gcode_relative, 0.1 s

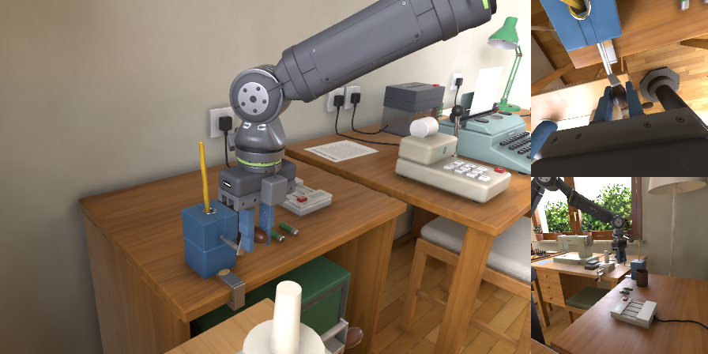R 564 348 849, 0 1 -100, 1 -100 -1, 24. Camera 164 693 1169, 69 -62 -38, -65 -75 4

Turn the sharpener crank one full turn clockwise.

G91 G1 X0.0 Y-7.5 Z-7.2 A0.0 B0.0 C0.0 S22.4
